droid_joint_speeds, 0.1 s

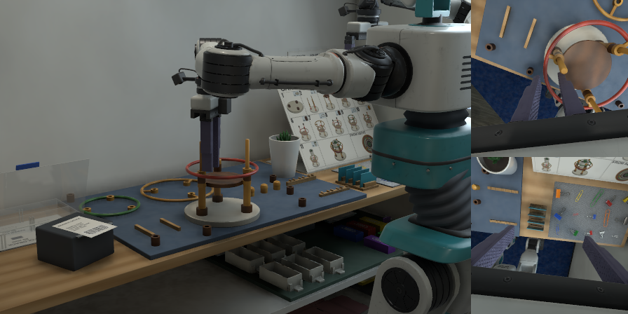R joints 116 46 -94 101 -69 102 -124, 435 -220 304, 0 0 -100, 0 -100 0, 128. L joints 113 81 -110 117 -86 91 -113, 370 390 163, 0 0 -100, 54 -84 0, 32. Torso joints 390. Base. Camera -804 1261 552, 75 -61 -25, -63 -78 0

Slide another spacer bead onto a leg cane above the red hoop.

[0.00, 0.00, 0.00, 0.01, 0.00, 0.00, 0.00, 0.00, -0.07, -0.56, 0.12, 0.06, 0.03, -0.18, 0.36, 0.75, -0.001, 0.000, 0.000, 0.00]
